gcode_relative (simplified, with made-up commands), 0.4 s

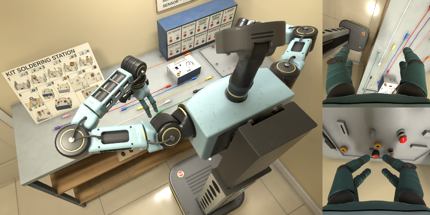R 498 -525 62, 8 -55 -83, 99 16 -1, 25, tips 18 -21 130, 19 21 131, -19 21 131, -19 -21 131. L 298 244 216, 0 0 -100, 94 35 1, 112, tips 19 66 131, 19 -66 131, -19 -66 131, -19 66 131. Base. Camera -211 353 963, 51 -20 -84, -43 -90 -5

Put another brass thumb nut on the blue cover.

T1 G91 G1 X0.5 Y0.2 Z-1.5 A0.0 B0.0 C0.0 S25.4
